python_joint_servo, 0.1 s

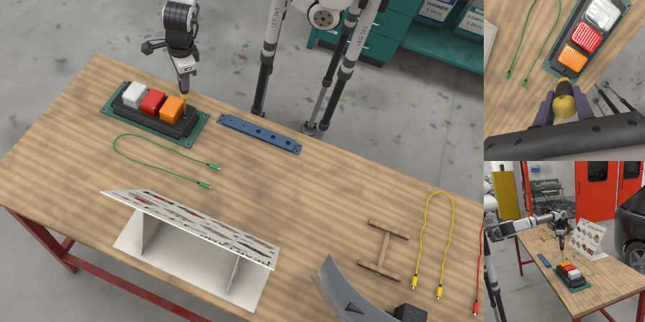R joints 98 110 -85 98 -69 93 57, 586 -362 221, -1 1 -100, -83 -56 0, 31. Torso joints 670. Base. Camera 1334 -111 1106, -52 -4 -86, -20 98 8
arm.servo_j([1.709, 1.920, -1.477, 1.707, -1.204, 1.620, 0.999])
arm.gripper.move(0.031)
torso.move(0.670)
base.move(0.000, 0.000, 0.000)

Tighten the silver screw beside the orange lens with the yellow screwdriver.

arm.servo_j([1.707, 1.917, -1.478, 1.706, -1.208, 1.620, 0.981])
arm.gripper.move(0.027)
